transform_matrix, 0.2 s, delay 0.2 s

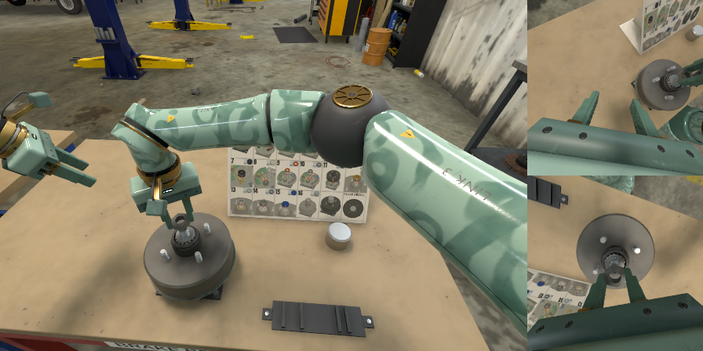R 482 88 1014, 1 -1 -100, -24 97 -1, 32. L 594 274 1081, 25 -44 -86, -88 -47 -1, 56. Base. Head -12 42. Camera 133 -17 1425, 73 -15 -67, -21 -98 0
right matrix: -0.971 -0.238 0.008 0.482 -0.238 0.971 -0.006 0.088 -0.006 -0.008 -1.000 1.014; gripper: 0.032
left matrix: 0.401 -0.882 0.248 0.594 -0.763 -0.471 -0.443 0.274 0.507 -0.012 -0.862 1.081; gripper: 0.056
base: 0.000 0.000 0.000
head: -0.208 0.735

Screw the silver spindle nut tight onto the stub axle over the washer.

right matrix: -0.971 -0.239 0.005 0.477 -0.239 0.971 -0.008 0.087 -0.003 -0.009 -1.000 1.001; gripper: 0.020
left matrix: 0.401 -0.882 0.248 0.594 -0.763 -0.471 -0.442 0.274 0.507 -0.012 -0.862 1.081
head: -0.207 0.735
